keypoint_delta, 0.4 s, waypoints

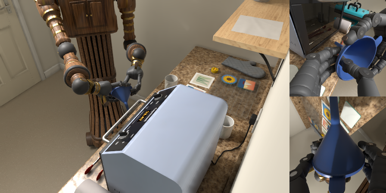R -140 793 950, 67 55 50, -66 75 7, 108, tips 0 -62 147, 23 52 148, 0 63 146, -23 52 148. L -83 802 960, -16 38 -91, -99 -12 12, 0, tips 0 8 144, 23 -2 145, 0 -6 147, -23 -2 145. Camera 1000, -1 66 75, 100 2 0

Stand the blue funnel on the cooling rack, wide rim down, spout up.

R500501500489513502512487500t500521500i500491499m500478501r500492499 L500497504500501499500501499t500502500i500498500m500498500r500498500
